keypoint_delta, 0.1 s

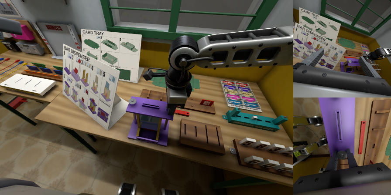R 88 334 241, 2 100 -1, 7 1 100, 27. L -278 76 238, 50 50 71, 87 -24 -44, 110. Base. Camera 523, 0 75 66, 100 0 0

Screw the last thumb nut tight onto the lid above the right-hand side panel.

R500500501493501532507499472 L500500501
